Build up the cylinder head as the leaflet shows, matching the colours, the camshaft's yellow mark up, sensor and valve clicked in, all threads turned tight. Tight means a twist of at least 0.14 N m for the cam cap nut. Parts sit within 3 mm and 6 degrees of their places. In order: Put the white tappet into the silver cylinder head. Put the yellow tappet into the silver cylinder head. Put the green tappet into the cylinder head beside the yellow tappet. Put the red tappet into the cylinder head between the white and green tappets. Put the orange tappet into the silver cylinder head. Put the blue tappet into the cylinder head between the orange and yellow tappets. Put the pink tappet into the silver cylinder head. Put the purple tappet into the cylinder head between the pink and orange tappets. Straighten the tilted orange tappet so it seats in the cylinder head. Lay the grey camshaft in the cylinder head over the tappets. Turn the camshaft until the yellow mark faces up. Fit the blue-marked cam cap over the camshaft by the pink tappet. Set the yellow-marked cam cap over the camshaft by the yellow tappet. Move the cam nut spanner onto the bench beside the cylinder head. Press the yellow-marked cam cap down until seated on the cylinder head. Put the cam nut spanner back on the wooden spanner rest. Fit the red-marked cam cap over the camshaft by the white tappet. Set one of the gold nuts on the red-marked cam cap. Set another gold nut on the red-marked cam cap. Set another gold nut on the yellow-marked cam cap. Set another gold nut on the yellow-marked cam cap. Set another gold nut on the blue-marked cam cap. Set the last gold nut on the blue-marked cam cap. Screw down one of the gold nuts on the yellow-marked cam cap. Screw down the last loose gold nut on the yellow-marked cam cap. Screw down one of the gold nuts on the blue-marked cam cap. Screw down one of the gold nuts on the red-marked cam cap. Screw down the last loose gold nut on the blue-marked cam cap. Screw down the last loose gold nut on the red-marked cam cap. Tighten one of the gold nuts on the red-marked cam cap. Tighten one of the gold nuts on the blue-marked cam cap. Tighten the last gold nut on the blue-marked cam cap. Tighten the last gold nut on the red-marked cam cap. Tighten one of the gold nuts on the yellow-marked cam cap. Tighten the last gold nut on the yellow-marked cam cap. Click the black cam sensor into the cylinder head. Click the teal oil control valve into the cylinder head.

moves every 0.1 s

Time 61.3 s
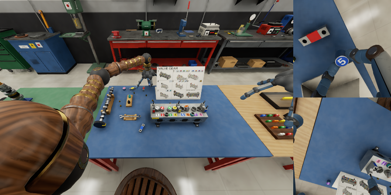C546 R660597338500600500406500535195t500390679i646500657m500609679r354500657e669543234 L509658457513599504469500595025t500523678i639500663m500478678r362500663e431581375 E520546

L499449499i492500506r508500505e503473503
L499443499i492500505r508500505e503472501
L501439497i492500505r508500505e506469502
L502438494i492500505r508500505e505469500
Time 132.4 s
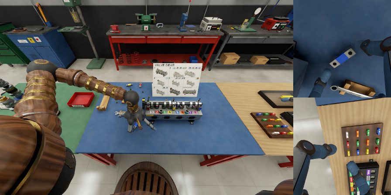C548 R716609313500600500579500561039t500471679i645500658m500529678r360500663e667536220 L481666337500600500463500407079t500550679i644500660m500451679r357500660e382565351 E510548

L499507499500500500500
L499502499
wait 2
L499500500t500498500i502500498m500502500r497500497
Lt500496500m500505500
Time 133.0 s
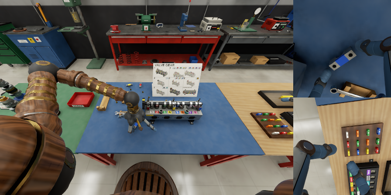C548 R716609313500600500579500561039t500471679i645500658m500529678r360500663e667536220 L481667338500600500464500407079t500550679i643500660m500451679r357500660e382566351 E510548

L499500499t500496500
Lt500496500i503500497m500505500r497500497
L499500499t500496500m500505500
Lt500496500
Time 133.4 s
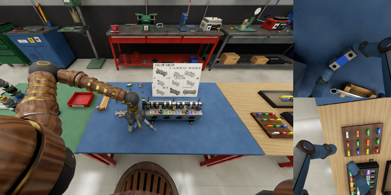C548 R716609313500600500579500561039t500471679i645500658m500529678r360500663e667536220 L481667337500600500464500407067t500544678i642500661m500457679r358500661e382567351 E510548

Lt500496500m500505500
Lt500496500m500505500
Lt500496500m501500500
L499498499t500499499m500503498r497500497
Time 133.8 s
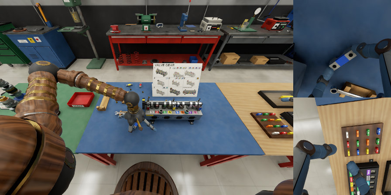C548 R716609313500600500579500561039t500471679i645500658m500529678r360500663e667536220 L481667337500600500464500407062t500540679i642500661m500459679r358500661e382567351 E510548

L499489499t500496498i500500499m500508497r500500499
L499477499t500496498i495500504m500511496r505500504
L499464500t500495498i493500506m500509497r507500505
L499455499i494500504r506500504e497469496
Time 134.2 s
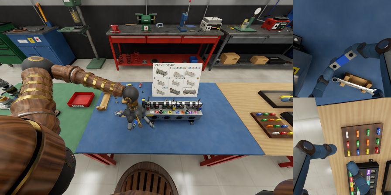C548 R716609313500600500579500561039t500471679i645500658m500529678r360500663e667536220 L481656337500600500464500407060t500541678i634500667m500461678r368500669e381561350 E510548

L500446499t500494498i496500503r503500502e497462494
L503440499i496500503r500499500e500460494
L517442498i494500504r498500499e517463503
L534450499i497500502
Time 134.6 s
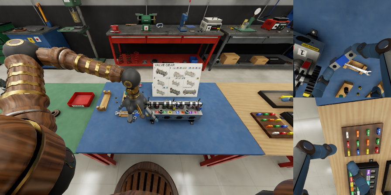C548 R716609313500600500579500561039t500471679i645500658m500529678r360500663e668536220 L486631337500600501464501407060t500540678i628500671m500461678r372500672e382544349 E510548

L549461503
L559471507i499500500e561484526
L563479509500499500500
L563484510500496500500
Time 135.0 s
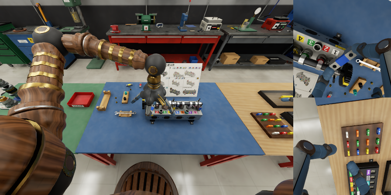C548 R716609313500600500579500561039t500471679i645500658m500529678r360500663e667536220 L512619340499600500465500406060t500540678i626500672m500461678r371500671e407536359 E510548

L562488512500488499500i496500502e563494515
L562490513501480499500i494500503e563492510
L563492514501475499500e562495507
L563493515501475499500i495500502e560499504
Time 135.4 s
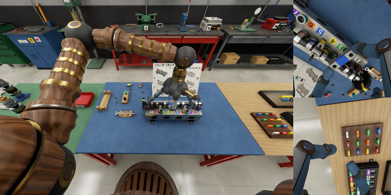C548 R715609313500600500579500561039t500471679i645500658m500529678r360500663e667536220 L540616346499600499495499400060t500540678i621500675m500461678r371500671e434533364 E510548

L563495517501483499500i496500502e560502501
L563497517501492498500i496500502m500507498e560506498
L562499517501497498500e559511496
L561501518e560514493
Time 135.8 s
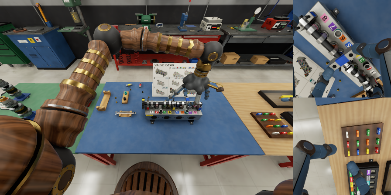C548 R715609313500600500579500561039t500471679i645500658m500529678r360500663e667536220 L567615354499600499507499400060t500540678i617500677m500461678r371500671e460535363 E510548

L560503518e561514489
L557505517e558516486
L547509514502500499500e549517486
L535513511e538517488
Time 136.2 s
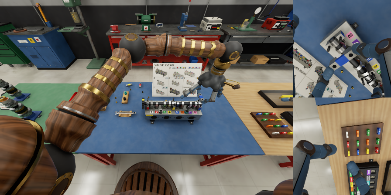C548 R715609313500600500579500561039t500471679i645500658m500529678r360500663e666536220 L591618360499600499507499400060t500540678i617500677m500461679r371500671e484542357 E510548

L519514507e523515493
L506514503e510511497
L499509502
hold
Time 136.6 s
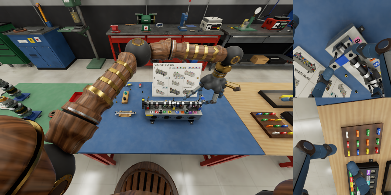C548 R715609313500600500579500561039t500471679i645500658m500529678r360500663e666535219 L594622362500600500507500400060t500540678i617500677m500461679r371500671e490545355 E510548

hold
L499499499
hold
L499503499
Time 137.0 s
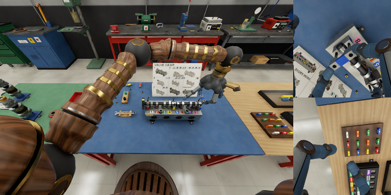C548 R715609313500600500579500561039t500471679i645500658m500529678r360500663e666535220 L594622362500600500507500400060t500540678i617500677m500461679r371500671e489545355 E510548

L499507499500500499500
L499511499
L499514499
L499515499
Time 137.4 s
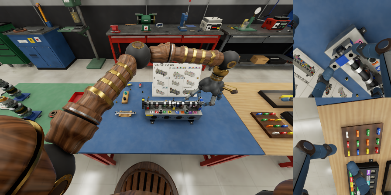C548 R715609313500600500579500561039t500471679i645500658m500529678r360500663e666535220 L595628362501600500507500400060t500540678i617500677m500461679r371500671e490548356 E510548

L499513499
L498510499
L498507498e505505499
L499503499e505501498
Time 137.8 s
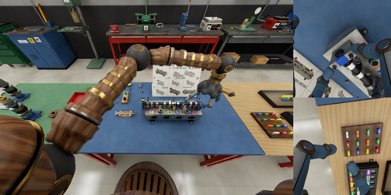C548 R715609313500600500579500561039t500471679i645500658m500529678r360500663e666535219 L595633362500600500507500400060t500540678i617500677m500461678r371500671e490551356 E510548

hold
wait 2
Lt500496499i499500500m500506498
L499498499t500499500m500502500
L499497499t500501500i501500500m500499500
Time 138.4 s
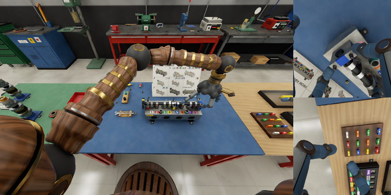C548 R715609313500600500579500561039t500471679i645500658m500529678r360500663e666535220 L595633362501600500507500400061t500541679i616500677m500460679r371500671e490551356 E510548

L499495499t500501500i501500500m500499500
L499489499t500502500m500498500
L497483500t500502500m500498500
L489478504t500506500i509500495m500493500r495500496
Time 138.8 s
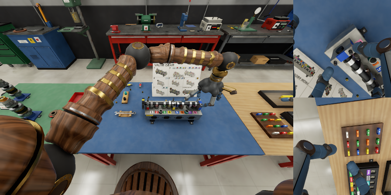C548 R715609313500600500579500561039t500471679i645500658m500529678r360500663e666535220 L594627362501600500507500400066t500543679i617500677m500458679r371500671e489549356 E510548

L478475510t500506500i517500490m500492500r489500492e483488505
L463478519500501500500t500505500i517500490r488500491e470487510
L451485525500503500500i516500489r490500492e460490513
L444492529499507500500i513500490r493500494e453496514
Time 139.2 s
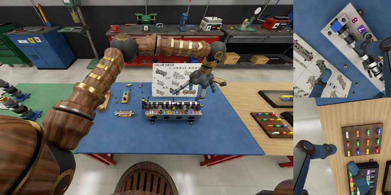C548 R715609313500600500579500561039t500471679i645500658m500529678r360500663e666535220 L577620371501600501503501400079t500549679i637500665m500451679r358500662e475543361 E510548

L442496530499510501500i510500492e453500512
L441499530500513501500i507500495r496500496e453502510
L442502530500515501500e452503507
L442505530500516501500i501500499r497500497e454506505
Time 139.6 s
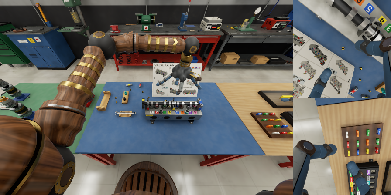C548 R715609313500600500579500561039t500471679i645500658m500529678r360500663e667535219 L552620385501600501482501402079t500549679i645500658m500450679r358500661e451542365 E510548

L442507531500516501500r497500497e455508503
L442509531499517501500i502500498e457509501
L442510531499518501500e460511500
L443511531500519501500r497500497e461511498
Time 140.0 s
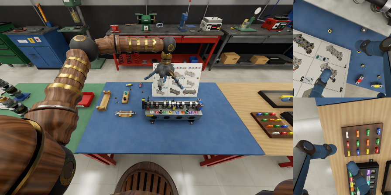C548 R715609313500600500579500561039t500471679i645500658m500529678r360500663e667536219 L528624399500600500456500410079t500549679i644500659m500450679r358500662e430546366 E510548

L444512531501520500500e462510496
L445514531501520500500r497500497e465512495
L445514532500519501500r497500497e470514495
L445515532500518501500r497500497e474513495
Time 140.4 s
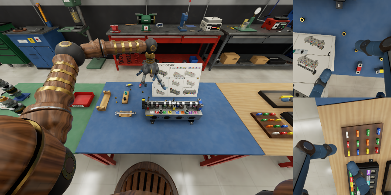C548 R715609313500600500579500561039t500471679i645500658m500529678r360500663e667536219 L504630413501600499432500427079t500549679i644500659m500450679r360500663e413551364 E510548

L445516533500518501500r497500497e477514495
L446517533501518501500r493500494e479516495
L447518534501517500500e482514495
L448518535501515500500r492500493
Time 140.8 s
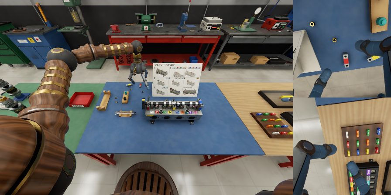C548 R716609313500600500579500561039t500471679i645500658m500529678r360500663e667536219 L481638429501600500415500448079t500549679i644500659m500450679r356500659e402556361 E510548

L448519535501513501500r497500497
L451521534501512501500e497516500
L455521532501510500500e500515501
L464520527501505500500e505514503
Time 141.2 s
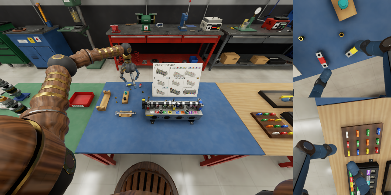C548 R716609313500600500579500561039t500471679i645500658m500529678r360500663e667536219 L461648444501600499407500463079t500549679i644500659m500450679r354500658e399563360 E510548

L474519521501502501500
L485517513
L493514506
L498508501
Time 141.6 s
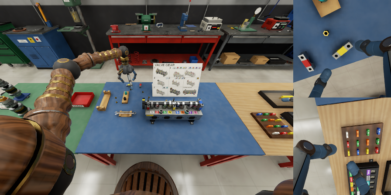C548 R716609313500600500579500561039t500471679i645500658m500529678r360500663e667536219 L455655449500600499407500464079t500549679i644500659m500450679r354500657e401568360 E510548

hold
hold
hold
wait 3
L500499499
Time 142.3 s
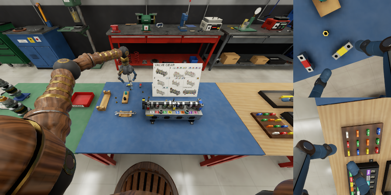C548 R716609313500600500579500561039t500471679i645500658m500529678r360500663e667536219 L455655449500600500407500464079t500549679i644500659m500450679r354500657e401569360 E510548

hold
hold
hold
L499506500500501499500
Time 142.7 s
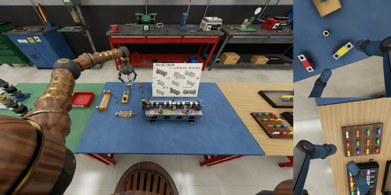C548 R716609313500600500579500561039t500471679i645500658m500529678r360500663e667536219 L455655449500600500407500464079t500549679i644500659m500450679r354500657e401569361 E510548

L499513500500502499500
L499520500500503500500
L499523500500504500500
L499521500
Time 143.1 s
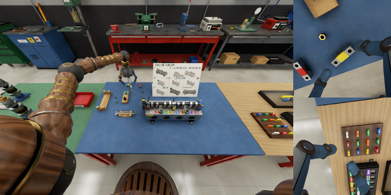C548 R716609313500600500579500561039t500471679i645500658m500529678r360500663e667536219 L455664449500600499405500468079t500549679i644500659m500450679r354500657e402574361 E510548

L499515500e507507501
L499508499
hold
hold
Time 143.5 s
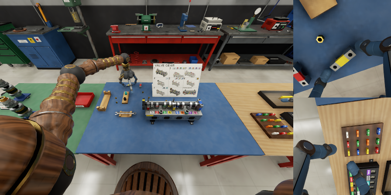C548 R716610313500600500579500561039t500471679i645500658m500529678r360500663e667536219 L455668450500600500405500468079t500549679i644500659m500450679r354500657e403577361 E510548

hold
L499499499
hold
Lt500495500i502500498m500505500
L499500499
Lt500495500m500505500
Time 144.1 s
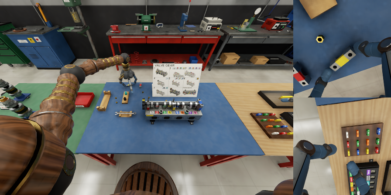C548 R716610313500600500579500561039t500471679i645500658m500529678r360500663e667536219 L455668450500600500405500468071t500545679i644500660m500454679r354500657e403576361 E510548

Lt500495500i502500498m500505500
Lt500495500m500505500
Lt500495500m500505500
Lt500495500m500505500
Lt500499499m500502499
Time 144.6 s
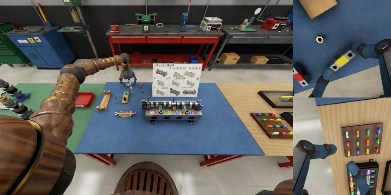C548 R716610313500600500579500561039t500471679i645500658m500529678r360500663e667536219 L455668450500600500405500468061t500540679i643500660m500459679r354500657e403577361 E510548

Lt500497498i501500499m500506497r503500503
L499500499t500494497i497500503m500510496r507500506
L499496499i493500506r507500506
L499489499i491500507r508500506
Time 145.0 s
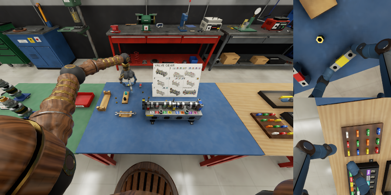C548 R716610313500600500579500561039t500471679i645500658m500529678r360500663e667536219 L455668450500600500405500468059t500540678i640500663m500460678r359500662e403576361 E510548

L502481495500499500500i492500506m500508497r508500506
L509476488500497500500i494500504r508500506
L518472479500495500500i496500503r508500505e494482498
L526471469500492500500i495500503r508500505e493480498
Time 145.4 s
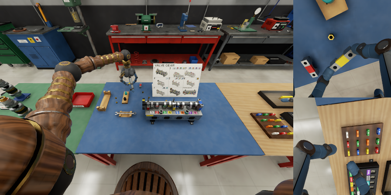C548 R716610313500600500579500561039t500471679i645500658m500529678r360500663e668536219 L460658445500600500407500464059t500540678i631500670m500460678r369500669e400570360 E510548

Re501502506 L532471462500489499500r508500505e494482498
L536472459499486499500i498500501r508500505e498484499
L538473459499484500500i497500502r507500504e504482501
L540475458499483500500i496500502r504500502e507484502
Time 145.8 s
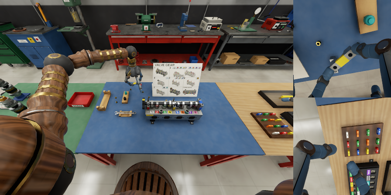C548 R716609313500600500579500561039t500471679i645500658m500529678r360500663e667536219 L475646428500600501416500446059t500540678i627500672m500460678r378500675e397561359 E510548

L542475458499482499500e510485503
L542477458499481499500r502500501e515486505
L542477458499481499500i497500501r502500501e518487506
L543477458499480499500e522486507
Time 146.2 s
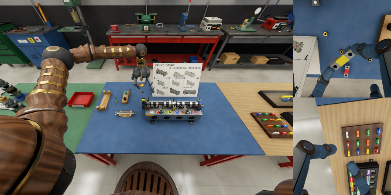C548 R716609313500600500579500561039t500471679i645500658m500529678r360500663e667536220 L493636410500600501434501425059t500540678i622500674m500460678r381500676e401553360 E510548

L544478459499480499500i496500502e525485507
L545479459499480499500i495500502r501500500e530486508
L545480459499481499500e534487508
L545481460499482499500e535487507
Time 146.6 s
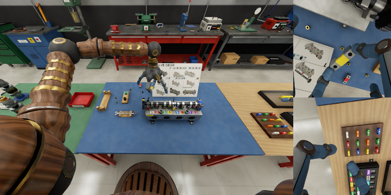C548 R716609313500600500579500561039t500471679i645500658m500529678r360500663e667536220 L513627392500600501460501408059t500540678i617500677m500460678r382500676e412546363 E510548

L545483460499482499500r502500501e538487506
L546484460499483500500e542490506
L546487461499485500500e543492505
L544491463500487499500e543493503
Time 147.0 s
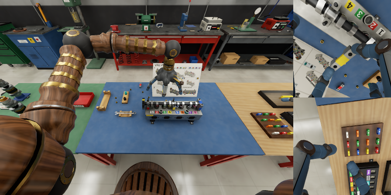C548 R715609313500600500579500561039t500471679i645500658m500529678r360500663e667536220 L533620375499600500485500401059t500540678i616500677m500460678r384500677e429540365 E510548

L539495467500490499500e539497502
L532500473500492499500e535500501
L522505481500495499500e526503501
L511509489499498499500e515508502
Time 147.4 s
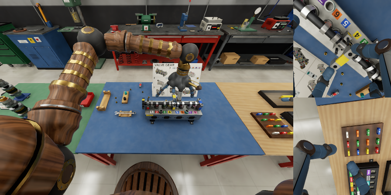C548 R715609313500600500579500561039t500471679i645500658m500529678r360500663e667535220 L547620363500600501498501400059t500540678i616500677m500460678r384500677e443538365 E510548

L503508495499499499500e507508502
L499504499e504504501
L499500499
L499499499
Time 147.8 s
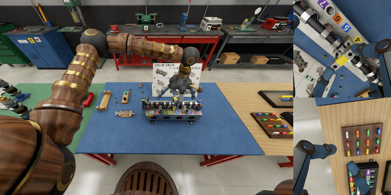C548 R715609313500600500579500561039t500471679i645500658m500529678r360500663e667535219 L549623362500600500499500400059t500540678i616500677m500460678r384500677e445540365 E510548

hold
L498501499
L498504499501501500500
L498508499
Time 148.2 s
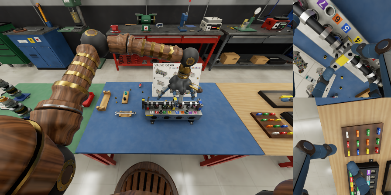C548 R715609313500600500579500561039t500471679i645500658m500529678r360500663e667536220 L549624362500600500498500400059t500540678i616500677m500460678r384500677e445541366 E510548

L498513499
L499514499
L499513499
L499510499
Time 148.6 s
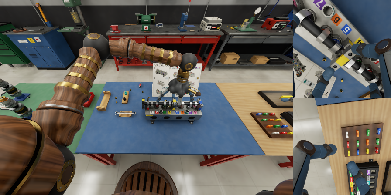C548 R715609313500600500579500561039t500471679i645500658m500529678r360500663e667536220 L549630362500600501498501400059t500540678i616500677m500460678r384500677e445544366 E510548

L499508499
L499506499
hold
hold
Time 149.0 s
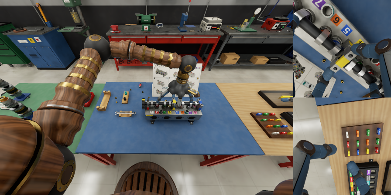C548 R715609313500600500579500561039t500471679i645500658m500529678r360500663e667536220 L549632362500600501498501400059t500539678i616500677m499460678r384500677e445545367 E510548

Lm501507498
hold
L498506499
L499510500
L498511500
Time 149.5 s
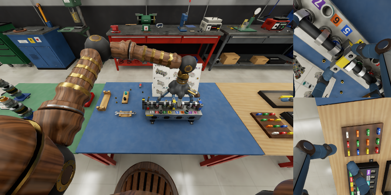C548 R715609313500600500579500561039t500471679i645500658m500529678r360500663e667536220 L549632363500600501498501400059t500539678i616500677m499461678r383500677e446546367 E510548

L498511499500500499500
hold
hold
hold
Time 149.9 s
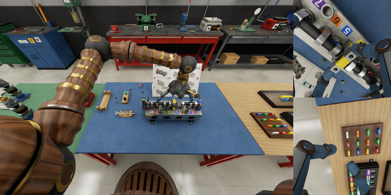C548 R715610313500600500579500561039t500471679i645500658m500529678r360500663e667536221 L549632363500600501498501400059t500539678i616500676m499460678r382500676e446546367 E510548

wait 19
L498510500
L498505500t500491497i502500499m501514496r501500500
L498500499t500486495m501520493
L498495499i501500500r502500501
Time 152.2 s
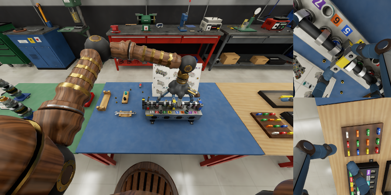C548 R715609313500600500579500561039t500471679i645500658m500529678r360500663e667536220 L549632362500600501498501400058t500539678i617500676m499461678r382500676e445546367 E510548

L498491499i499500501m501520492
L498491499
Lt500486494m500520491r502500501
hold
